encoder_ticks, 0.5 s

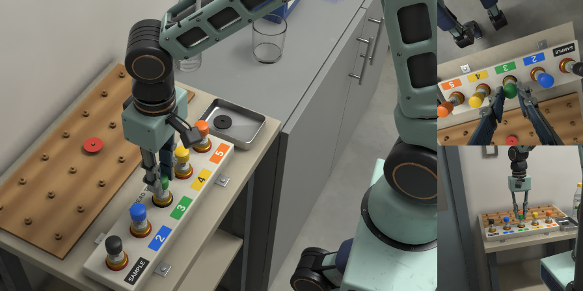R joints 11 15 26 114 -8 52 -151, 438 88 98, 1 0 -100, 17 99 0, 25. Torso joints 309. Camera 115 690 961, 22 -62 -76, -94 -35 1
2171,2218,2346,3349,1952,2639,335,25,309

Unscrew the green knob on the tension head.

2172,2218,2345,3349,1953,2639,335,40,309
